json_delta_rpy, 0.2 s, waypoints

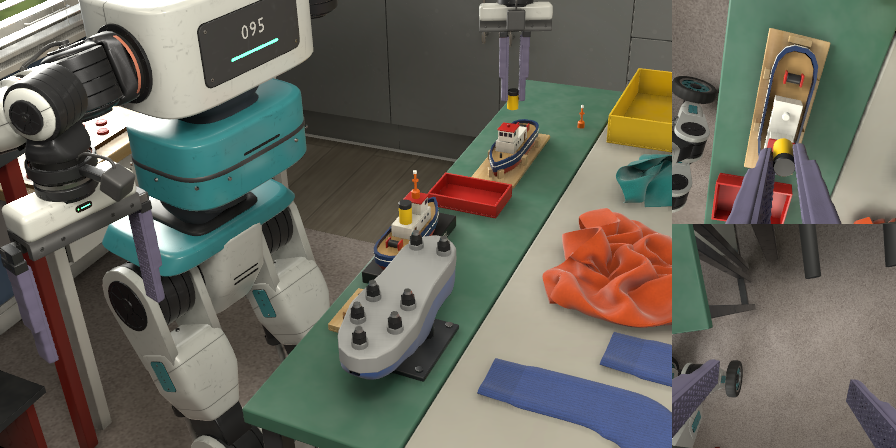R 341 -467 1048, 0 0 -100, -10 -100 0, 128. L 296 508 937, 11 -19 -98, 85 53 -1, 20. Base. Camera 1089 -901 1641, -57 64 -52, 77 63 -7

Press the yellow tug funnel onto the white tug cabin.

{"right": {"position": {"x": 0.5, "y": -0.9, "z": 1.2}, "rotation": {"roll": -0.2, "pitch": 0.2, "yaw": 0.4}}, "left": {"position": {"x": -1.4, "y": 14.4, "z": -28.0}, "rotation": {"roll": 0.6, "pitch": 0.3, "yaw": -0.8}, "grip": 0.00}, "base": {"forward": -0.7, "left": -0.1, "turn_left": 0.0}}
